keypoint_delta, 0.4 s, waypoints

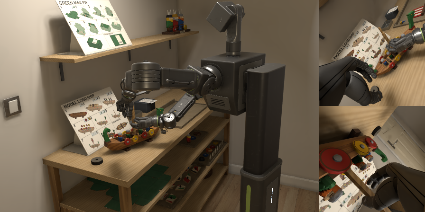R -161 598 1600, -71 -1 71, -71 10 -70, 25, tips 12 21 105, 19 58 106, 5 58 106, -8 34 52, -18 33 47. L -165 478 1359, 0 100 0, 51 0 -86, 28, tips 13 -19 104, 20 -59 105, 5 -59 105, -8 -34 55, -18 -33 50. Base. Camera 1574, -1 30 95, 100 4 0

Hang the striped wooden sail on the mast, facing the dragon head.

R519490486515518510505515507t500499500i500500500m500500500r500500502l500500502 L501490507503501496498501504t500499500i500499500r500500500l500500501 B499500501
